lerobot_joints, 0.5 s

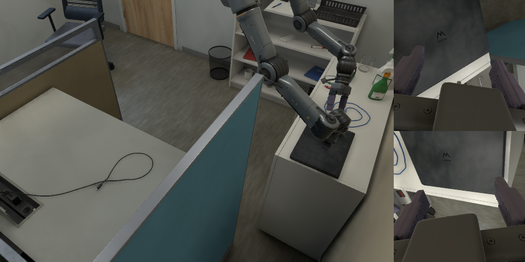R joints 35 13 12 39 -80 -59 59, 539 -244 993, 0 47 -88, 0 -88 -47, 94. L joints 23 5 -26 62 -54 -35 51, 511 -29 983, 16 -61 -78, -48 -74 48, 94. Torso joints 699. Base. Camera 527 -1311 1953, -38 59 -71, 85 53 -1
{"right_j1.pos": 34.6, "right_j2.pos": 12.9, "right_j3.pos": 11.9, "right_j4.pos": 38.6, "right_j5.pos": -80.4, "right_j6.pos": -59.2, "right_j7.pos": 59.0, "right_grip.pos": 100, "left_j1.pos": 22.9, "left_j2.pos": 4.7, "left_j3.pos": -26.0, "left_j4.pos": 61.9, "left_j5.pos": -54.1, "left_j6.pos": -34.6, "left_j7.pos": 50.5, "left_grip.pos": 100, "t1.pos": 699.2, "forward.pos": 0.0, "left.pos": 0.0, "turn_left.pos": 0.0}

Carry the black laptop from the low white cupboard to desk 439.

{"right_j1.pos": 34.6, "right_j2.pos": 12.9, "right_j3.pos": 11.9, "right_j4.pos": 38.6, "right_j5.pos": -80.4, "right_j6.pos": -59.2, "right_j7.pos": 59.0, "right_grip.pos": 100, "left_j1.pos": 33.6, "left_j2.pos": 7.8, "left_j3.pos": -32.2, "left_j4.pos": 52.4, "left_j5.pos": -63.4, "left_j6.pos": -32.0, "left_j7.pos": 76.2, "left_grip.pos": 100, "t1.pos": 699.3, "forward.pos": 0.0, "left.pos": 0.0, "turn_left.pos": 0.0}
